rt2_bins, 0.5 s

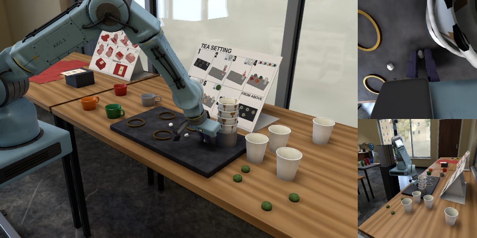R 455 -447 16, 40 -7 -91, -18 -98 0, 14. Base. Camera -364 -899 505, 76 51 -41, 56 -83 -1

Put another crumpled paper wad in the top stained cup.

0 127 128 153 128 128 128 224 128 128 128
